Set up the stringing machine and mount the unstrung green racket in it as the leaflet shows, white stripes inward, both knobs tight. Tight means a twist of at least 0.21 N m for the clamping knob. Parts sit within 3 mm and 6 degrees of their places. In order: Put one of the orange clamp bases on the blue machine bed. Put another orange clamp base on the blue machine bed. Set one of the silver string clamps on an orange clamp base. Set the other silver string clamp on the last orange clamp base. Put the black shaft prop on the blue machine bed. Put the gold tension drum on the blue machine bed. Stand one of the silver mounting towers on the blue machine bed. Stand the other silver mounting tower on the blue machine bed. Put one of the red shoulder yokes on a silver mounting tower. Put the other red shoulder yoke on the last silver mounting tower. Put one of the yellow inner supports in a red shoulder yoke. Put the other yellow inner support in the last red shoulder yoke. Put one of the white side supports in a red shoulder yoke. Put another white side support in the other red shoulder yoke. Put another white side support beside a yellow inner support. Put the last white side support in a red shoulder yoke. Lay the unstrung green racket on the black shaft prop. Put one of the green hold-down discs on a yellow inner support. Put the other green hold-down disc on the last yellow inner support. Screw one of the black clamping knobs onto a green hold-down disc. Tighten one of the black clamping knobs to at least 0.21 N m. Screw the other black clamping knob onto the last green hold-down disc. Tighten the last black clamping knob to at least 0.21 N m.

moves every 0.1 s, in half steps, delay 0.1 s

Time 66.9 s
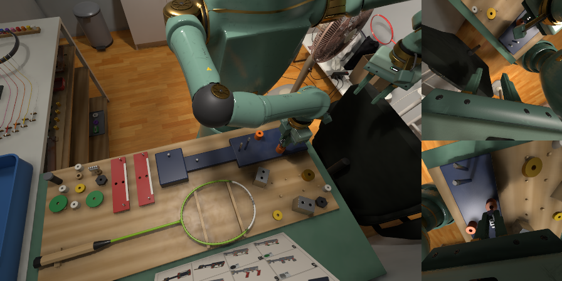C560 R571657341501600499531498405013e504582319 L616608351501600500427501568042e665550404

R501504502501500502500
R501506502500494500500
R503506501
R502504499
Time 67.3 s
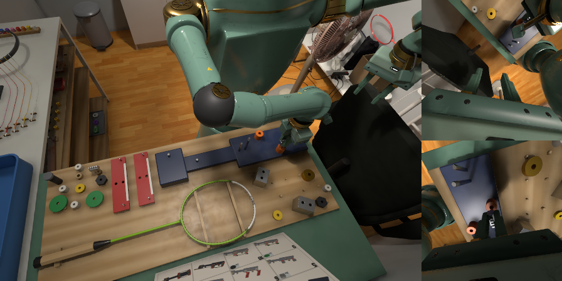C560 R572657341500600499531499405013e505582319 L616608351501600500427501568042e665550404

R502504499502504499500
R501504497499508498500
R499504498499504498500
R499506498500498500500
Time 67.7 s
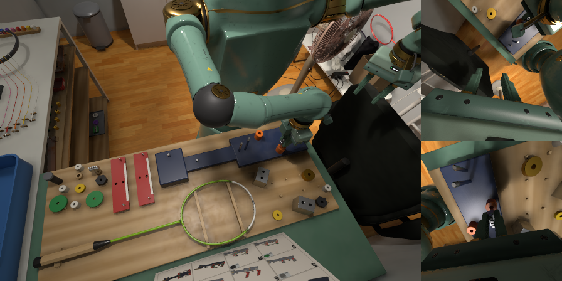C560 R572657341501600499528499404013e504583319 L616608351501600500427501568042e665550404

hold
hold
R500498500
R500498500500498500500
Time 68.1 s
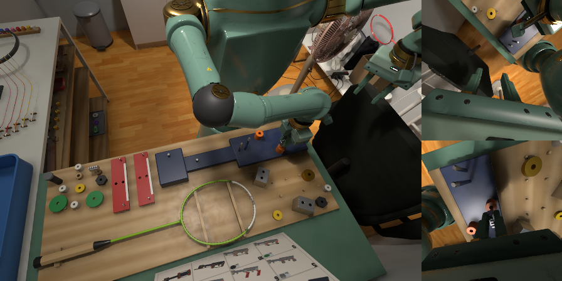C560 R572657341500600499529499404013e505582319 L616608351501600500427501568042e665550404

R507496500
R511496503502496499500
R509498504
R504500502
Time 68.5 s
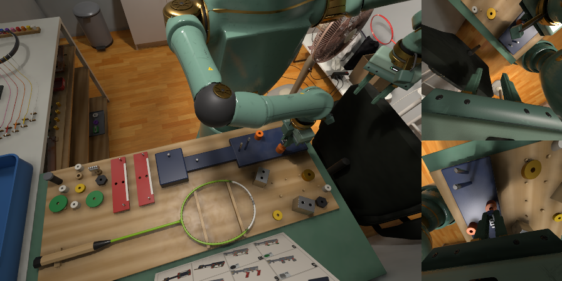C560 R573657341501600500532500405013e506582320 L617608351501600500427501568042e665550404

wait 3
R500500500
R499502498
R498504501
R499504503500502500500
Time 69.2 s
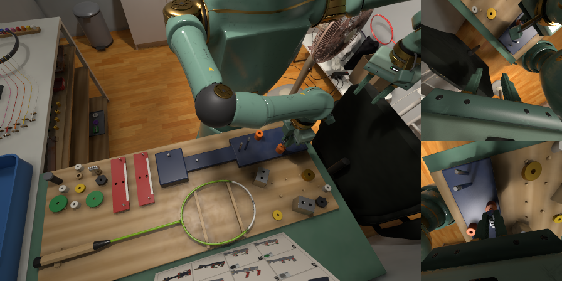C560 R573657341501600500532500405013e506583320 L616608351501600500427501568042e665550404

R501506502
R500508500
R500510500
R500512500
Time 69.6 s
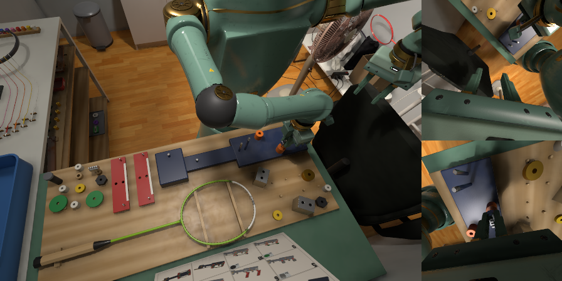C560 R574659341501600500531500405013e506584320 L617608351501600500427501568042e665550404

R500512500
R498510501
R498510501
R498512501
